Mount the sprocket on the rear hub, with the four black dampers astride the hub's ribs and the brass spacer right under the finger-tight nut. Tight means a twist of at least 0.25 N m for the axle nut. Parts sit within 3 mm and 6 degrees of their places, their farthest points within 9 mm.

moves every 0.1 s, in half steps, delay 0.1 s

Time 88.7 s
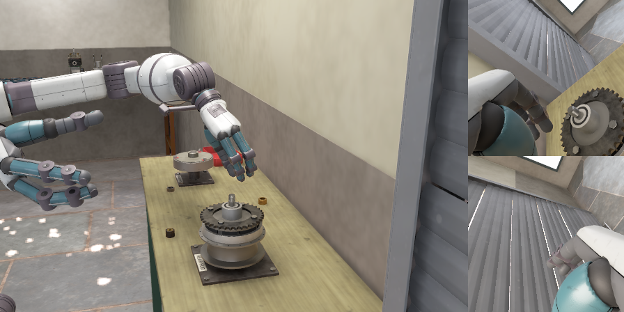C517 R448546408599489507511540409119t521486652i530630654m506630655e361646397 L505588509536593492455524586040t521471653i530412655m505411654e410552627

L527524598491476504500t500502500e471518562
L527528596492476508500e473516553
L526534595492474510500e474514547
L528538594493472512500e477514540
L528540592495474515500e479514534
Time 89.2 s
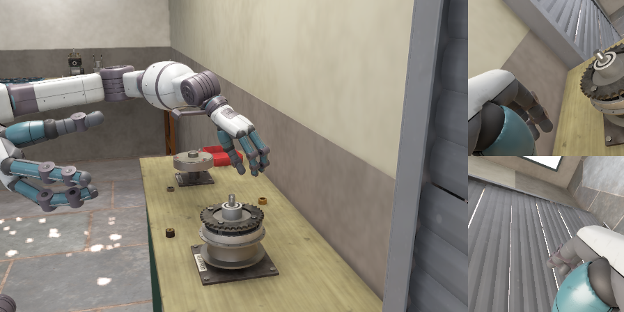C517 R448546408599489507511540409119t521486652i530630654m506630655e361645397 L512596535529595493434526570041t521472653i530411655m505411654e403557641

L527544590498474519500e487512522
L529546590499472521500e491510514
L528550586501472522500e496508507
L525556580501474522500e502508500
L523554571503476522500
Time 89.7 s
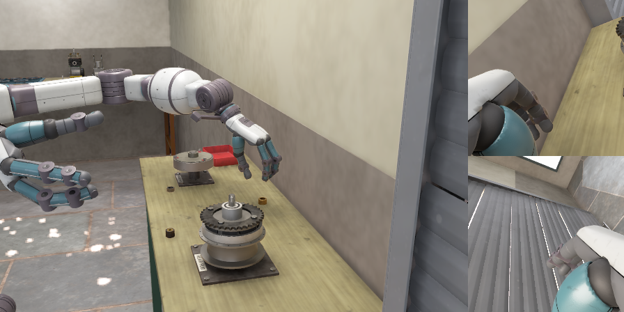C517 R448546408599489507511540409119t521486652i530630654m506630655e361645397 L518609557512599496416513553041t521473653i530411655m505411654e401560645

L520554559505478519500
L514550542504484516500
L509538522504490509500
L505524511503494503500
L501510504
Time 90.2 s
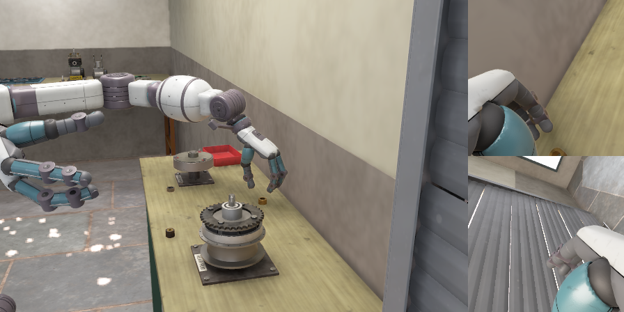C517 R448546408599489507511540409119t521486652i530630654m506630655e361645397 L521620567500600500409500542041t521473653i530411655m505411654e402563642

hold
hold
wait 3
L501502498
hold
L502502500
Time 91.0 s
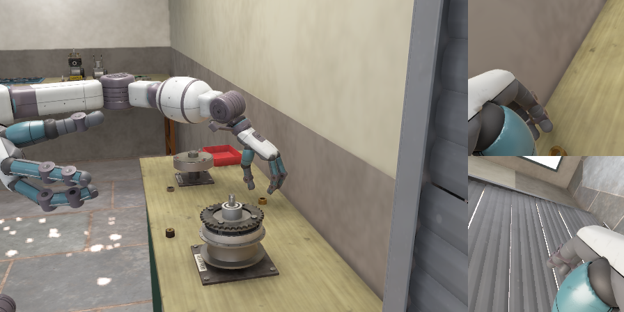C517 R448546408599489507511540409119t521486652i530630654m506630655e361645397 L521621567501600500409501542041t521473653i530411655m505411654e403563642

hold
hold
L500512500
L500524500
L500532500500500502500e501508498
